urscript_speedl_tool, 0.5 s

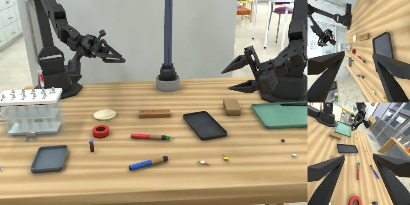R -117 306 1017, 88 36 -31, -10 -50 -86, 56. L 220 371 973, -87 42 27, 43 90 0, 55. Camera 530, -1 41 91, 100 3 0

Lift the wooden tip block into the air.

speedl(in_tool([0.028, 0.052, 0.055, 0.12, -0.43, -0.78]), a=5) # right
rq_move(37) # right
speedl(in_tool([0.018, -0.031, 0.203, -0.78, 0.35, 1.13]), a=5) # left
rq_move(41) # left
